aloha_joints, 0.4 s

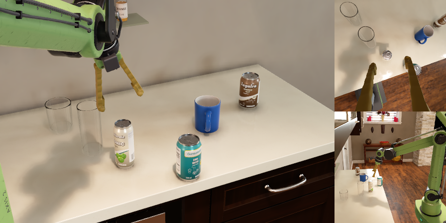R joints 34 -1 112 -4 68 -31, 552 -353 227, 27 -26 -93, -7 -97 25, 86. Torso joints 238. Camera -424 -46 747, 80 -36 -48, -41 -91 -1
[0.585, -0.016, 1.958, -0.065, 1.184, -0.535, 0.90, 0.238]

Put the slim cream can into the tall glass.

[0.601, 0.046, 2.024, -0.007, 1.141, -0.132, 0.90, 0.238]
